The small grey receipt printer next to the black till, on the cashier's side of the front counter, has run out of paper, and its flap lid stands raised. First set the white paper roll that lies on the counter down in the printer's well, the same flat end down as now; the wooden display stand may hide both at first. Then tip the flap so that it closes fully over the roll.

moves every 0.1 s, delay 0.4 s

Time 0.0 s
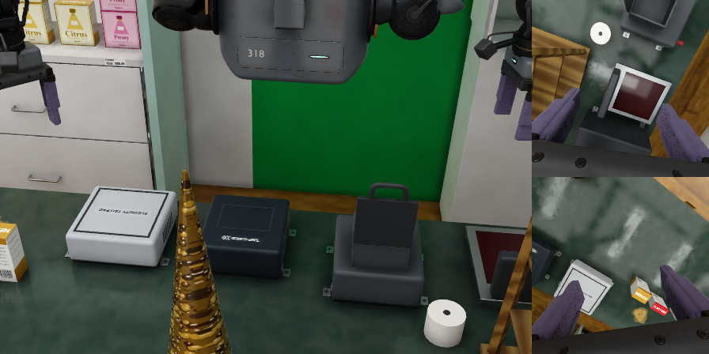C534 R402628479503600495420500440094e451553540 L606640505495600495496505600094e637559579

hold
L498506496498496501500
L495515490495489502500
L492525485491483504500
L491533482489478506500
L491539481488476508500
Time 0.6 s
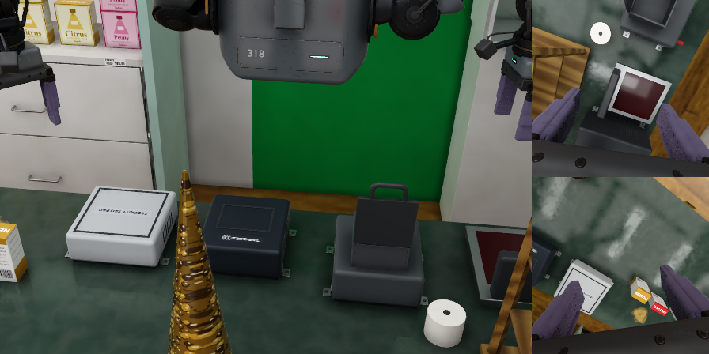C534 R402628479503600495420500440094e451553540 L605640505495600494495506600094e637559579

L491541481487475510500
L491542481487475511500
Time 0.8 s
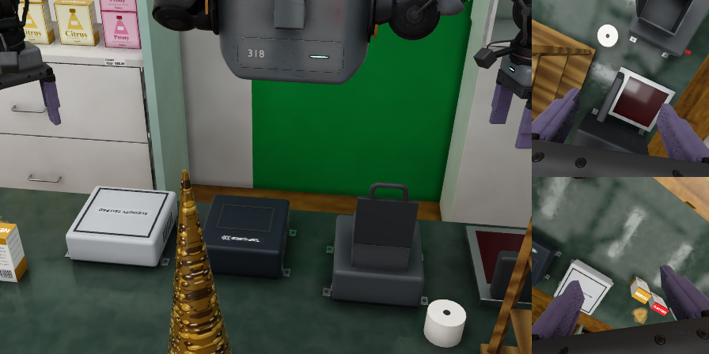C534 R402628479503600495420500440094e451553540 L604644502494599489484510598094e639562578

L492545482488476512500
L491546483488477514500
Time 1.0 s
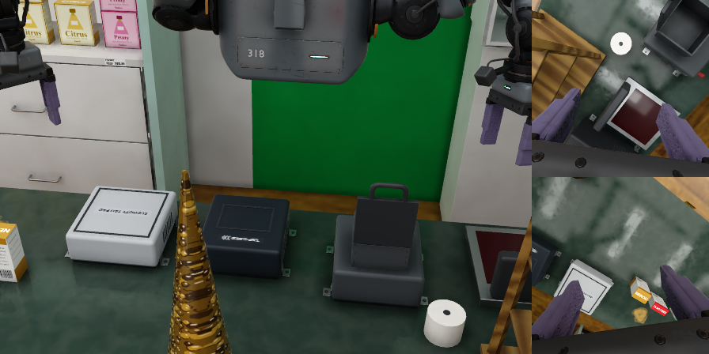C534 R402628479503600495420500440094e451553540 L602652498491597479467517593094e644569576

L489547484489478514500
L487547485490480514500
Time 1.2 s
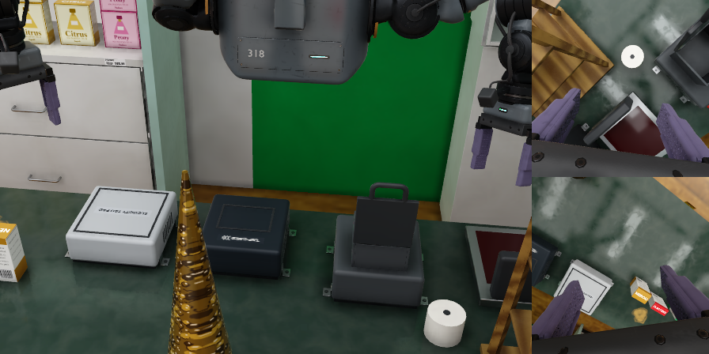C534 R402628479504600495420500440094e451553540 L600662494489594468448522582094e649578575

L485547486490482515500
L484546487491483515500
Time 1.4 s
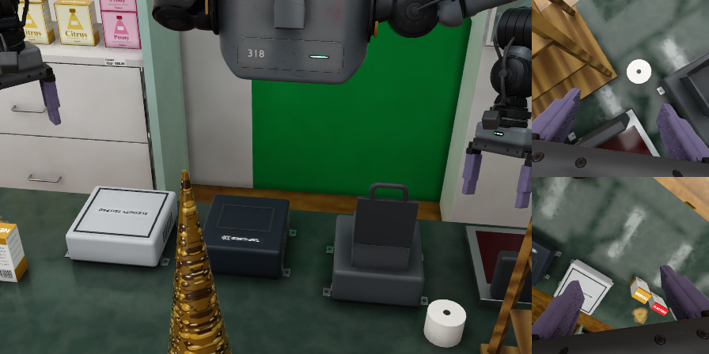C534 R402628479503600495420500440094e451553540 L598672490487590457432523569094e653587574

L483544488491484514500
L484538490493487512500
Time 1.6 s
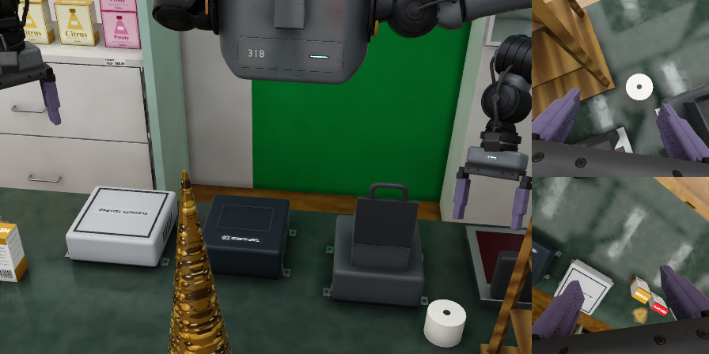C534 R402629480503600495420500440094e451553540 L596682486485584448419520556094e655594572

L487530494495491509500
L492519496496495506500
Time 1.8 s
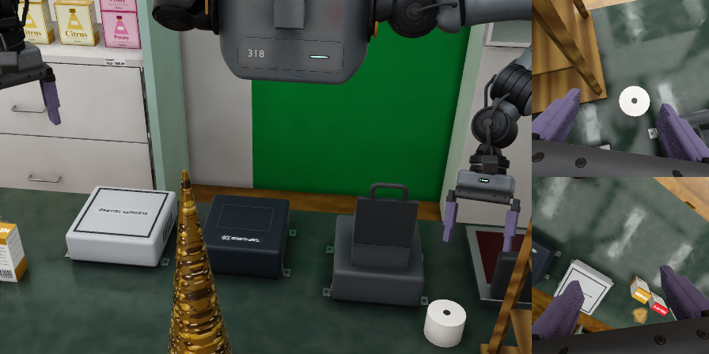C534 R402628479503600495420500440094e451553540 L592693483483578440411513543094e656602569

hold
hold
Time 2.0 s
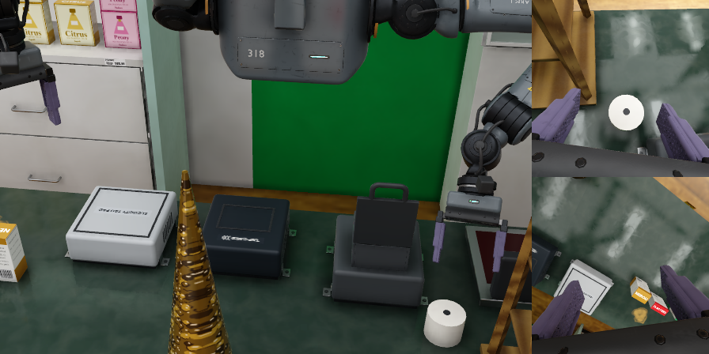C534 R402628479503600495420500440094e451553540 L588702480482573434405506531094e656612566

hold
L500502500500499500500
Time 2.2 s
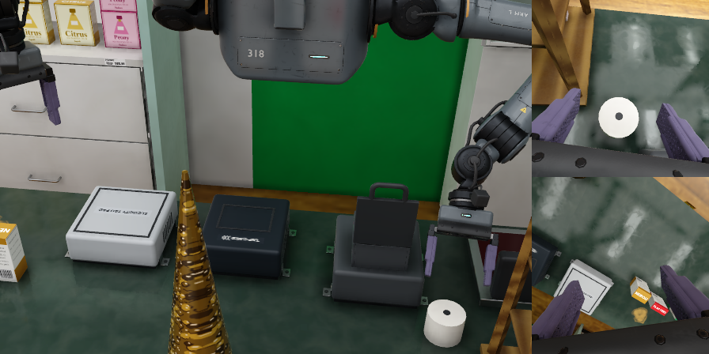C534 R402628479503600495420500440094e451553540 L585708479482570431403501526094e656620564

L499509497500496500500
L498518495500494500500
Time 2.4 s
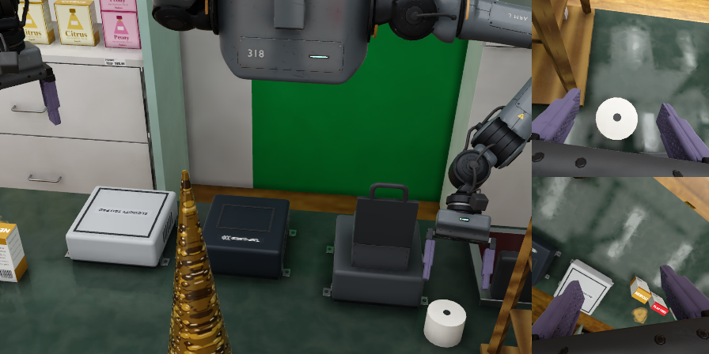C534 R402628479503600495420500440094e451553540 L585708479482569429403500525094e656622564

L497524494500492500500
L497527494500492500500
